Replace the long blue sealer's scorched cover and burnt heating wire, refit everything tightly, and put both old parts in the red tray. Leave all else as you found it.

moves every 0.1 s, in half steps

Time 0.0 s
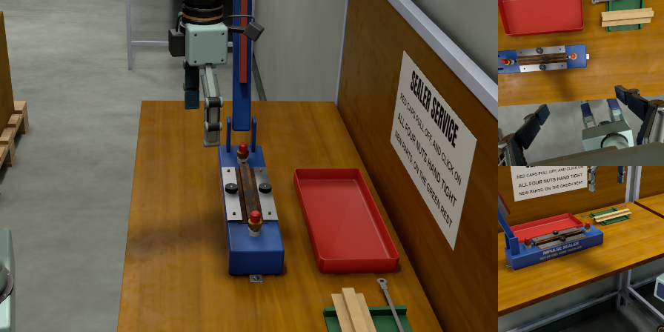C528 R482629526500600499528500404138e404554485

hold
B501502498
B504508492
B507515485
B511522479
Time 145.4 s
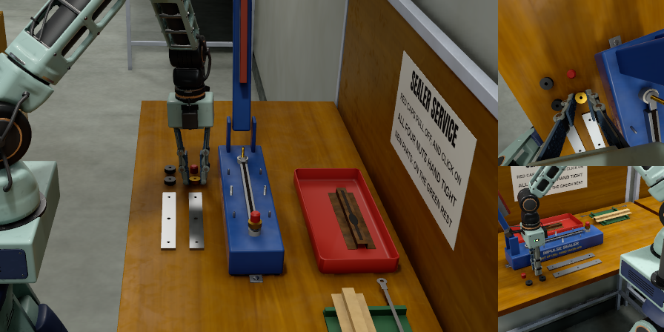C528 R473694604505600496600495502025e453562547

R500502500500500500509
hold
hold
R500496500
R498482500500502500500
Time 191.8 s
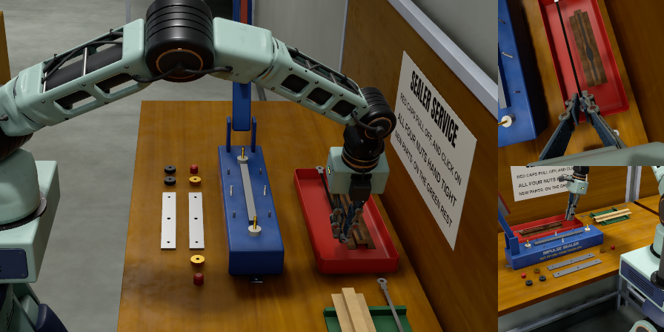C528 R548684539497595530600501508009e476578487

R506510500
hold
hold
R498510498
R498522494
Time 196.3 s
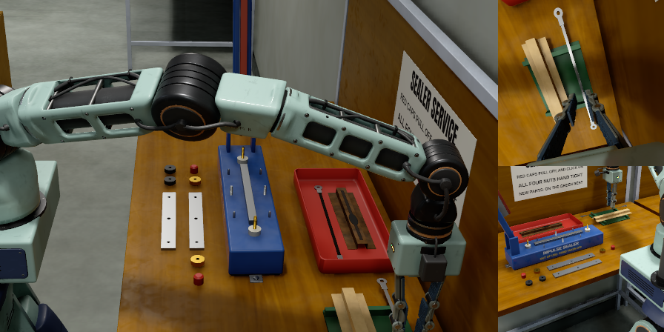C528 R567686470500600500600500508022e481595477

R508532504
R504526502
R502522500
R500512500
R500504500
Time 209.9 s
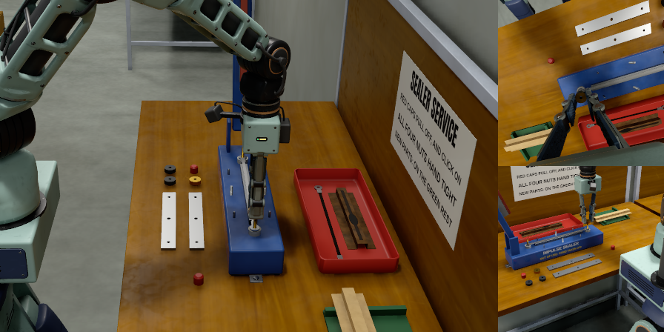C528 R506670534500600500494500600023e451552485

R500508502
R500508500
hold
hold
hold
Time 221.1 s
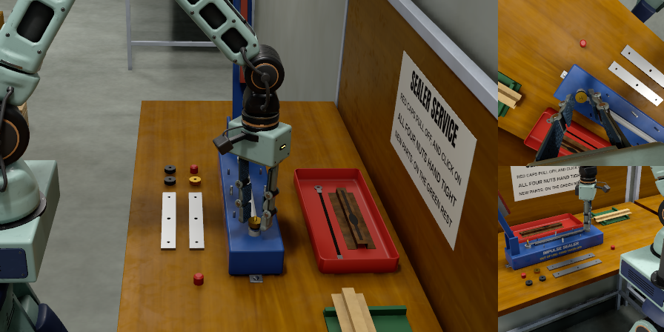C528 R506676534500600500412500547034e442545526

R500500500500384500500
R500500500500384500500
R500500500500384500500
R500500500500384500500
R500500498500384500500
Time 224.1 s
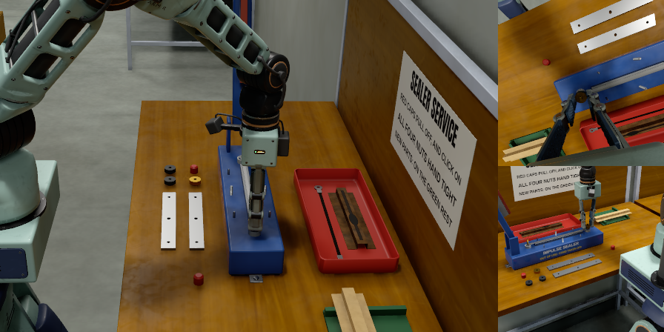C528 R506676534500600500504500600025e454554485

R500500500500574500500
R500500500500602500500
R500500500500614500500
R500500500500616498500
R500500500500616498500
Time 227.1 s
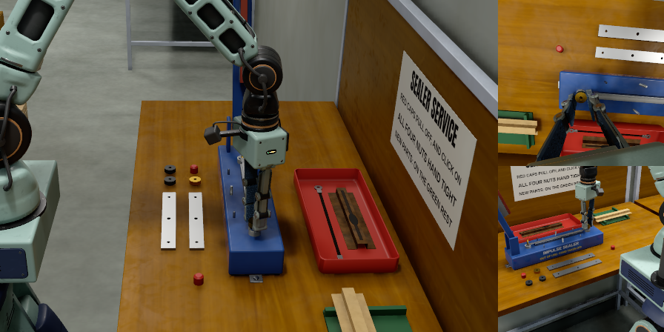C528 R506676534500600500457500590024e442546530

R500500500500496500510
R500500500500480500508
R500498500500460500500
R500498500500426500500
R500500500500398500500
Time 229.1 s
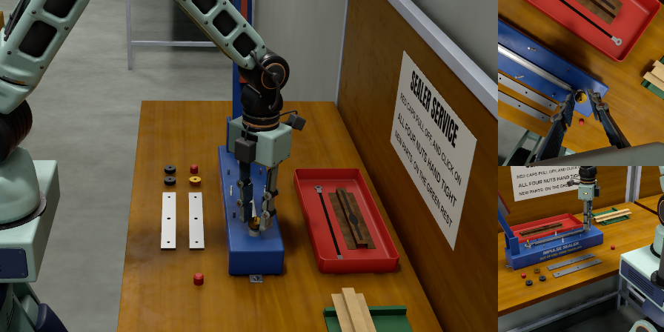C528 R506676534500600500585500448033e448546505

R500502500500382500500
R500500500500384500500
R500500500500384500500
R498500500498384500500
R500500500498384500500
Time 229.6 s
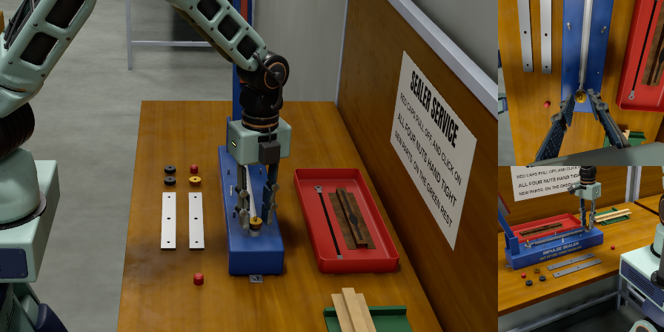C528 R506676534500600500585500553033e450548497

R500500500500384500500
R500500500500384502500e513520455
R500502500500382502500
R502502500500390500500
R500500500500434500500
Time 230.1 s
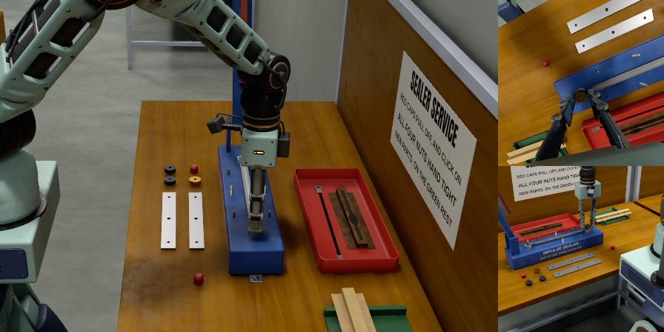C528 R506676534500600500498500600033e454554486

R498500500500476500500
hold
hold
R500500500500520500467
R500500500500544500500
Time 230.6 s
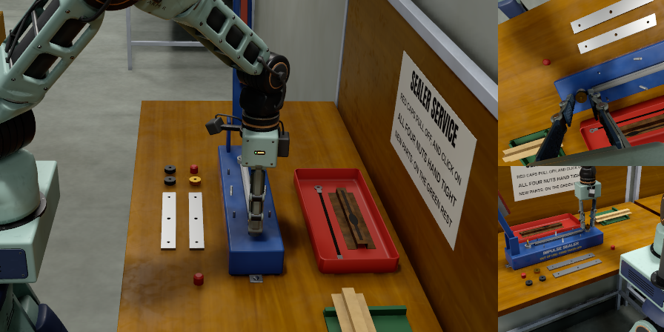C528 R506676534500600500504500600030e454554486

R500500500500574500500
R500500502500602500500
R500500500500614500500
R500500500500618498500
R500500500500618498500
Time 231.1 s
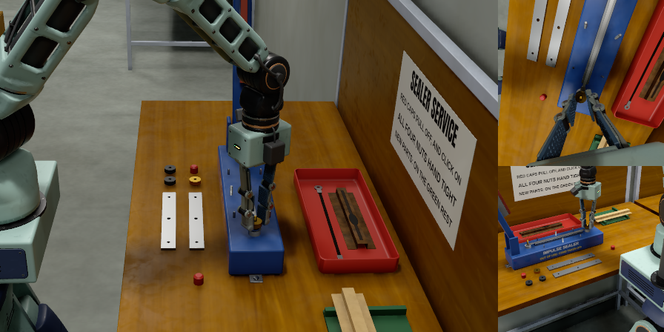C528 R506676534500600500585500552023e451549495

R502500500500618500500
R502500500500616500500
R502500500500618498500
R502500500500616498500
R502500500500616498500
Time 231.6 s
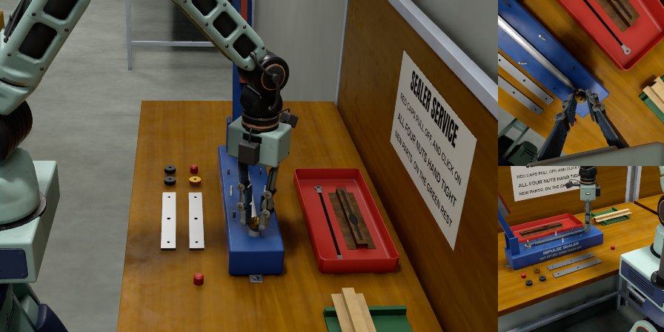C528 R506676534500600500585500448023e448547504

R502500500500616498500
R502500500500618498500
R502500500500616498500
R502500500500614498500
R502500500500618498500
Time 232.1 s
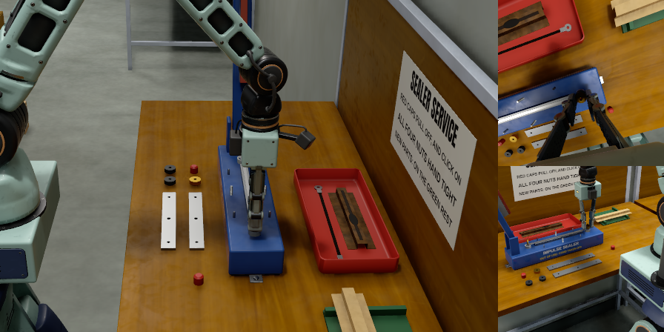C528 R506676534500600500492500400023e446545513

R502500500500618498500
R502500500502618498500
R502500500502614498500
R502500500500618498500e495500518
R502500500500616498500
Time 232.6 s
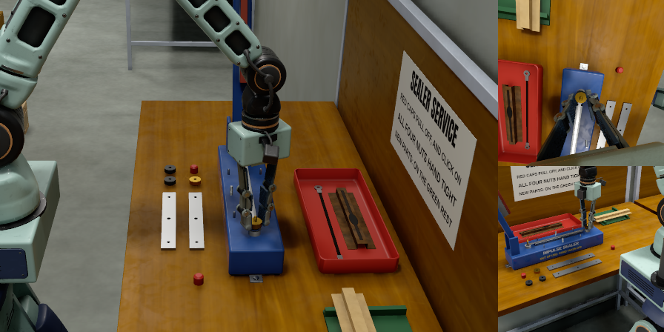C528 R506676534500600500407500462023e444545519

R502500500502616498500
R502500500502618498500
R502500500500616500500
R502500500500616500500
R500500500500618500500
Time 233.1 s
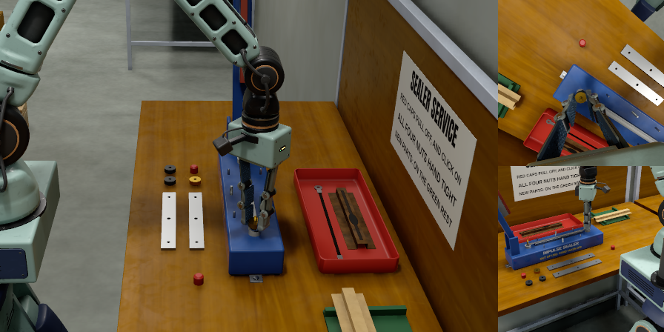C528 R506676534500600500424500565023e443546526

R500500500500608500500
R500500500500568500500
R500500500500524500500
hold
hold
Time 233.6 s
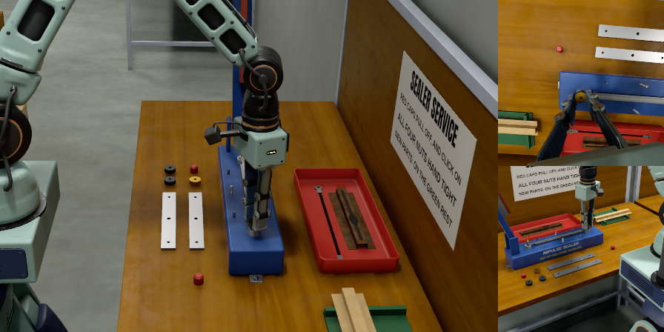C528 R506676534500600500458500591023e442546530

R500500500500480500510
R500498500500456500500
R500498500500424500500
R500500500500398500500
R500500500500386500500
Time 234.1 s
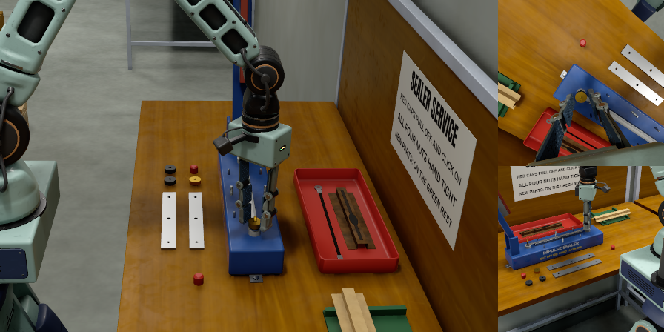C528 R506676534500600500412500548033e443546527

R500500500500384500500
R500500500500382500500
R500500498500382500500
R500500498500382500500
R500500500500384500500
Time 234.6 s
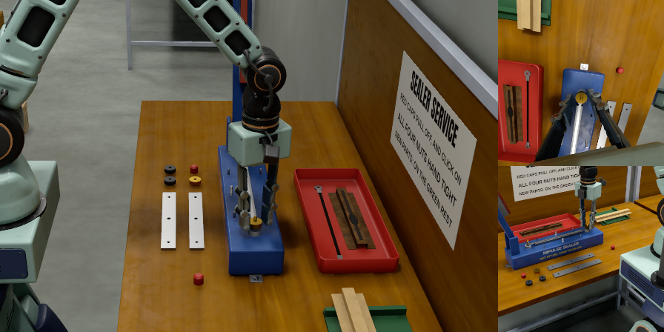C528 R506676534500600500418500442033e444545519

R500500500498382500500
R500500500498384500500
R500500500500384500500
R500500500500384500500
R500500500500384500500e510504465
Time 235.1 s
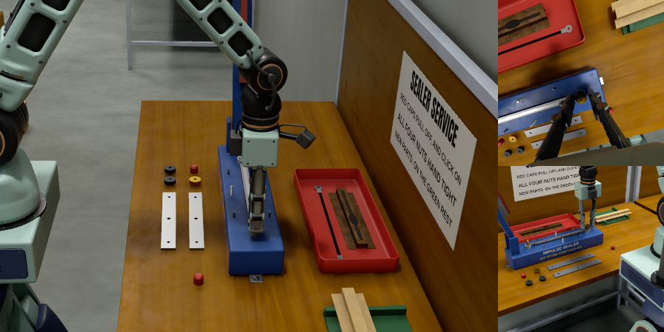C528 R506676534500600500515500401033e446545512

R500500500500386500500
R500500498500384500500
R498500500498382500500
R500500500498382500500
R500502500500384502500
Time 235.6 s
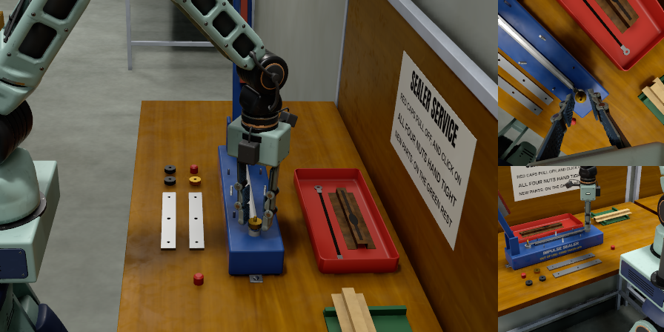C528 R506676534500600500595500468033e448546504

R502500500500384502500
R500500500500384500500
R500500500500384500500
R500502500500384500500
R500502500500384500500e514516459
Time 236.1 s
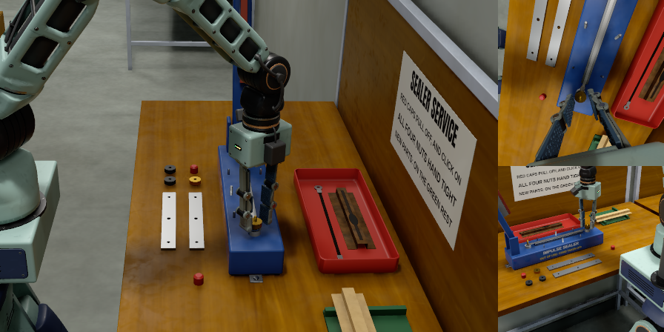C528 R506676534500600500571500570033e451549495

R498500500500384500500
R500500500500384500500
R500502500500392500500
R500500500500434500500
R500500500500476500500
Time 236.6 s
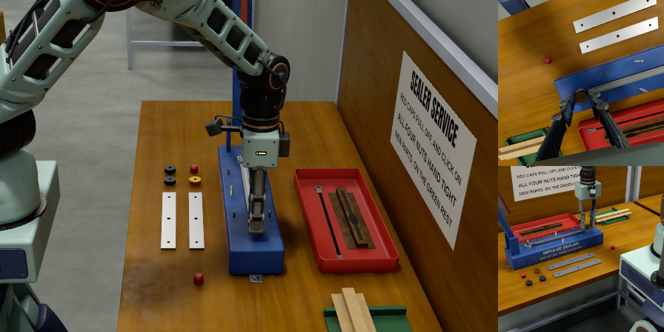C528 R506676534500600500494500600033e454554485

hold
hold
R500500500500520500467
R500500500500544500500
R500500500500572500500
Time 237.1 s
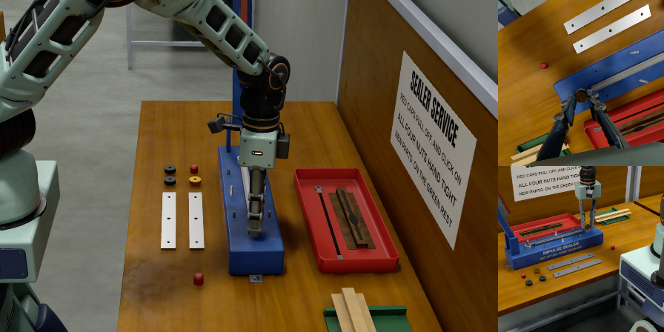C528 R506676534500600500516500599025e454553487

R500500500500596500500
R500500500500610500500
R500500500500610500500
R500500502500612500500
R500500502500610500500
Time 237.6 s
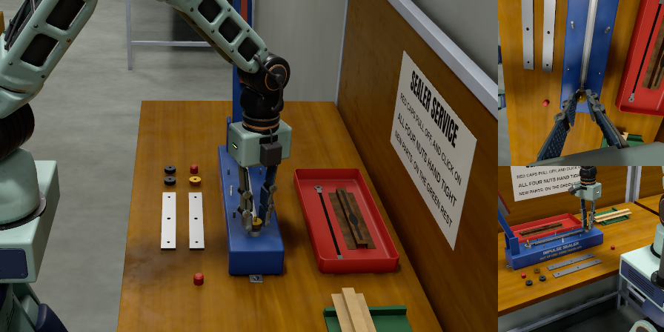C528 R506676534500600500593500538023e451549497

R500500502500610500500
R500500502500612498500
R502500502500610498500
R502500502500612500500
R502500502500610498500
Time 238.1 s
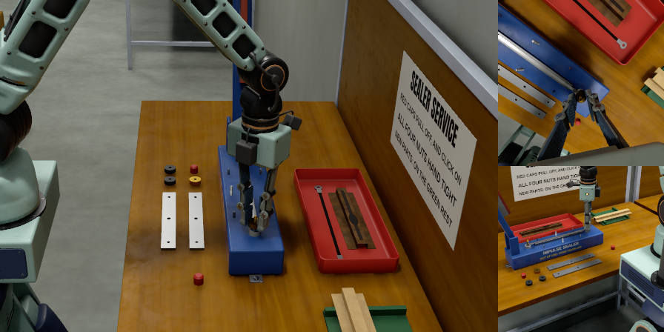C528 R506676534500600500579500439023e448546505

R504500502500608498500
R504500502500612498500
R504500502502616500500
R500500500502616500500
R498500498500614500500e493498520
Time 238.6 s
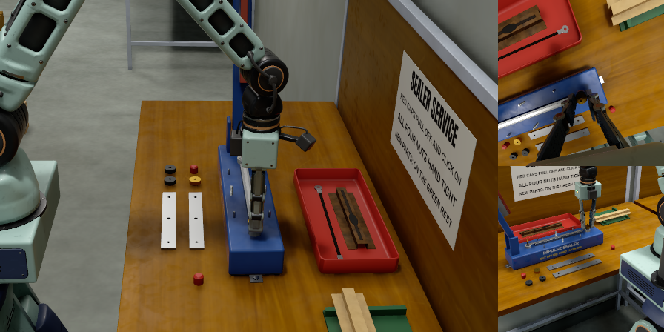C528 R506676534500600500488500401024e446545513

R498500500500612500500
R500500500500606500500
R500500500500570500500
hold
hold
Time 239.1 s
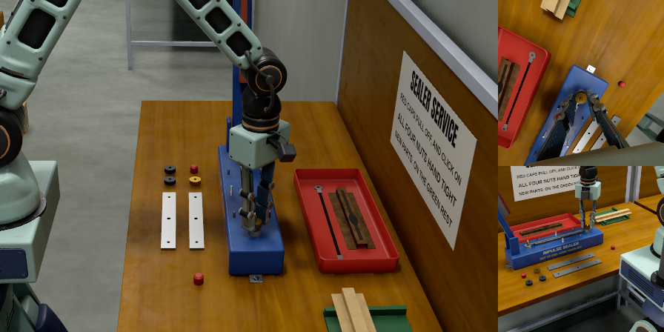C528 R506677534500600500433500425024e445545517

hold
R500500500500534500500
R500500500500562500500
R500500502500546500500
R500498502500516498500
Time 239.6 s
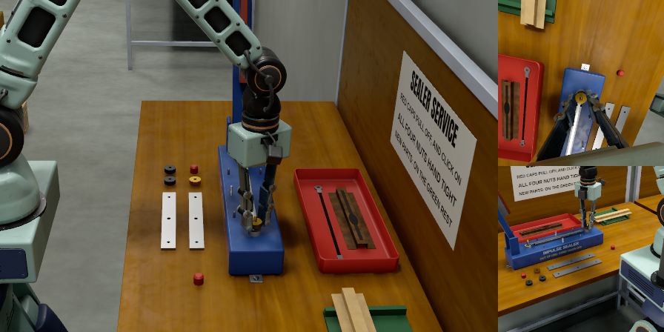C528 R506677534500600500415500447023e445545519

hold
hold
R502500500502536500500
R502500500502564500500
R502500502500548500500
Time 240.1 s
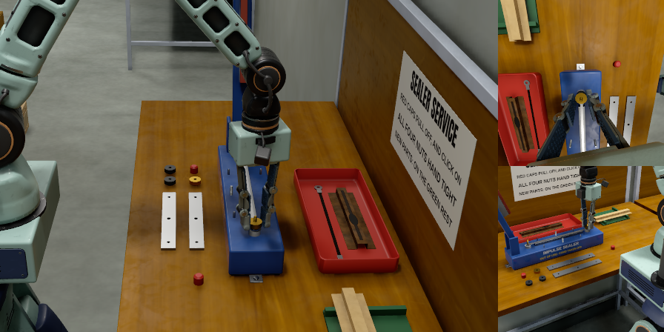C528 R506677534500600500404500472025e444545520

R500500502500520500500
hold
hold
R502500502500502500510
R502500502500502498509
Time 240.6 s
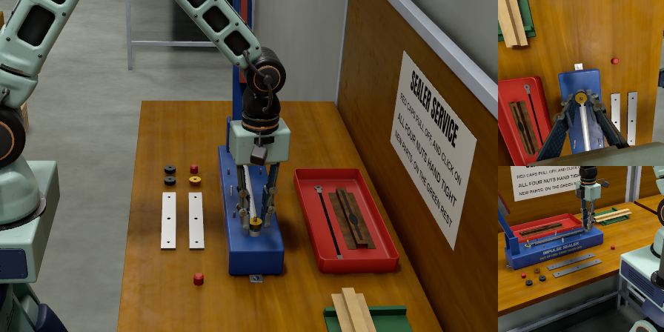C528 R506677534500600500403500476028e444545521

hold
hold
R498490498
R498470498500498502500
R494456496500482502500
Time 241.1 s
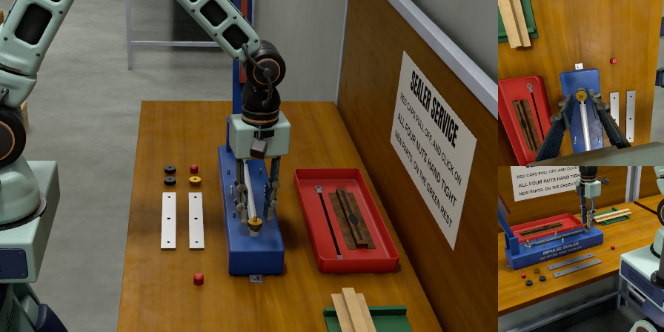C528 R506672534500600500403500474034e442544521

R485452489500456500500
R466474474500432500500
R443516455498418500500
R431548446498414500500
R431556444500416500500
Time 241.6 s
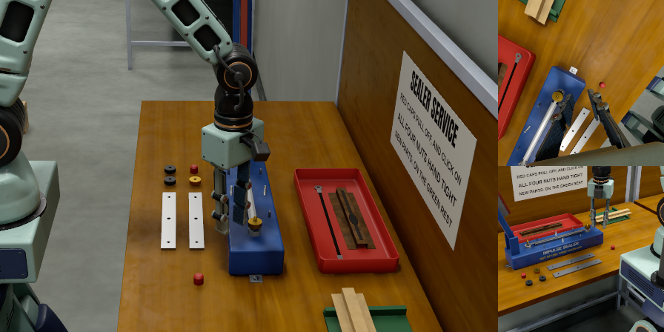C528 R493674524501600500442500419034e434540514

R435554450500422502500
R443550457498432502500
R460546468498442500500
R477546481500452500500
R492534492500468500500
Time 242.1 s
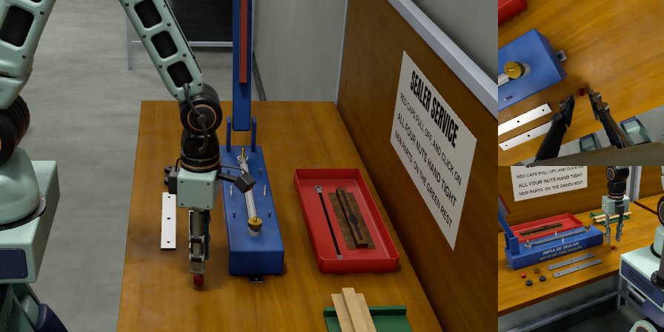C528 R482687515500600501493501400034e437541508

R498516498
hold
hold
R500498500500500500496
hold
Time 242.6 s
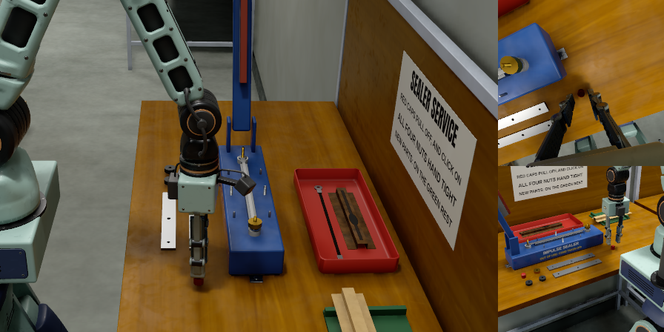C528 R482688515500600500497500400030e438541508

R500506500
R500518500
R500524500
R498524500
R498520500
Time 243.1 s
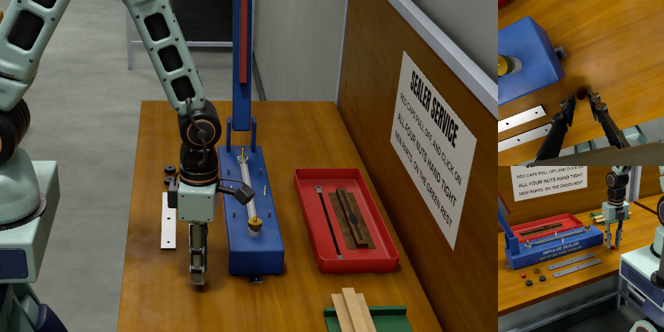C528 R481693515500600500497500400030e443543508

R500518500
R500512500
hold
hold
hold
R500500500498500500470
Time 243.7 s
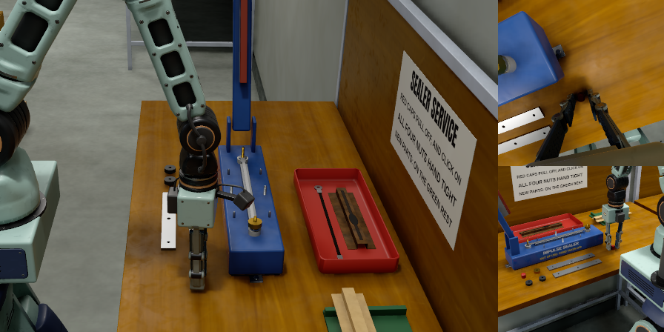C528 R481695515500600500497501400030e445545508

hold
hold
hold
hold
hold
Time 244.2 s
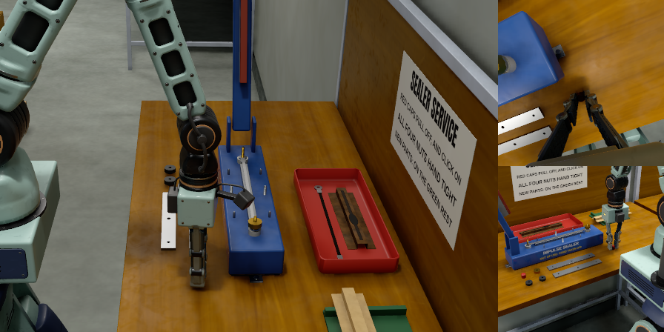C528 R481695515500600500497500400017e445545509

R500498500
R500488500500494500500
R500476500500486500500
R502464502500476500500
R506456506500466502500
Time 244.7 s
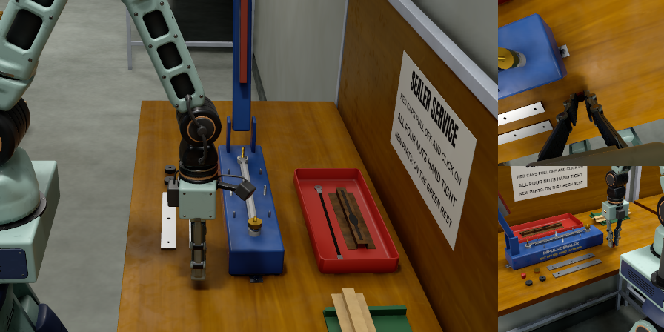C528 R482690515501600500507500400017e440542508

R519450515500456502500
R534448526500448500500
R542450534500444500500
R546454535500446500500
R546458535500450500500
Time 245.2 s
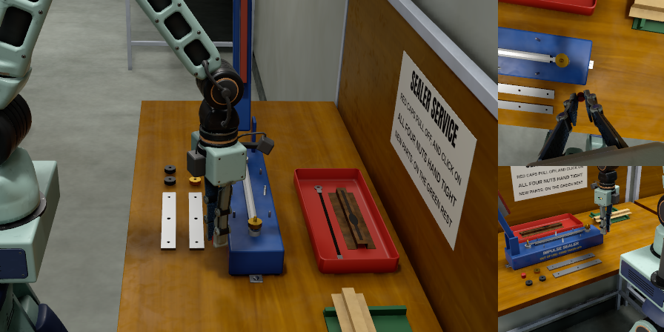C528 R490676522500600500552500414017e435540507

R544462534500452500500
R540466530500456500500e512504491
R538466528502460500500
R535470524502462500500
R531476524500462500500
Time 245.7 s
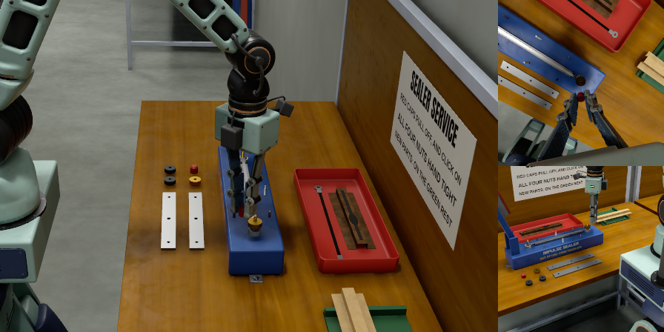C528 R501667530500600500582500442017e438541505

R527486522500462500500
R523496519500464500500
R515510509500472500500
R504522504500482498500
R500524500500490498500
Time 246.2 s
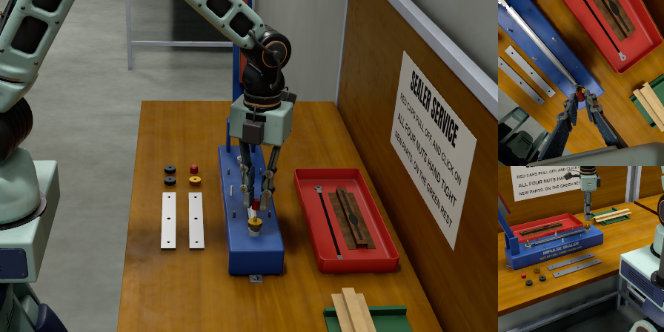C528 R506667534500600500595500468017e443543505

R500518500
R500508500
R500502500500500500500
hold
hold
R498502500
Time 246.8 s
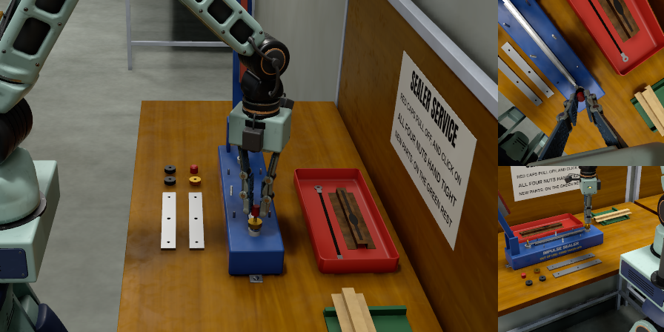C528 R506670534500600500595500470017e444544505

R496504500
R498506500
R500508500
R500510500
R500510500
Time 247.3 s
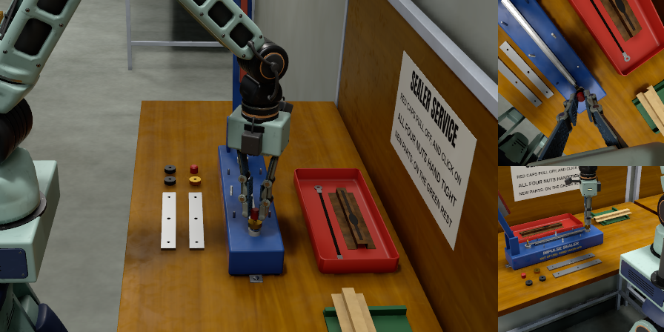C528 R506672534500600500595500470017e445545505

hold
hold
hold
R500506500
R500512500
R500514500
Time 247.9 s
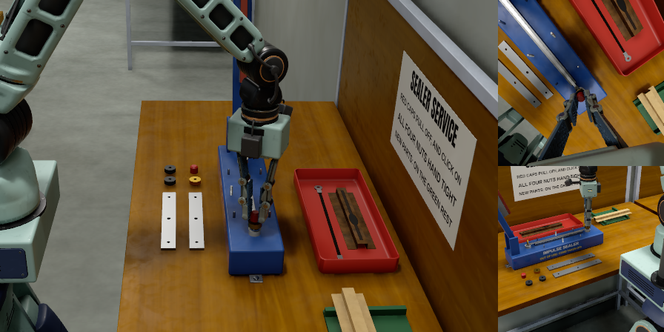C528 R506673534500600500595500470017e446545505

R500518500
R500524500
R500528500
R500528500
hold
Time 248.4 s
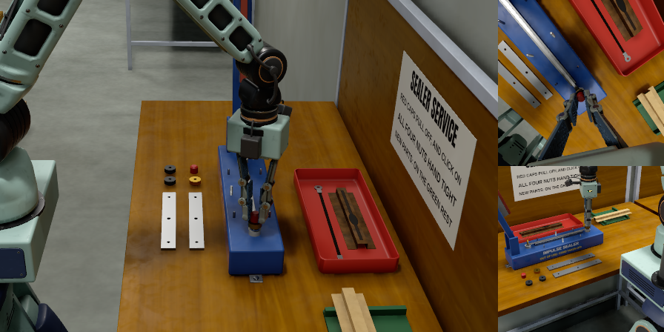C528 R506673534501600500595499470017e446545505

hold
R500512500
R498500500
R498496500
hold
hold
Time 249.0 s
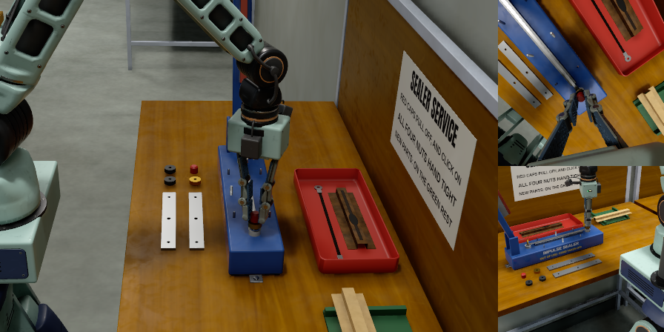C528 R506673534501600500595499470017e446545505

R500496500500500502519
hold
R498496500500500500500
hold
hold
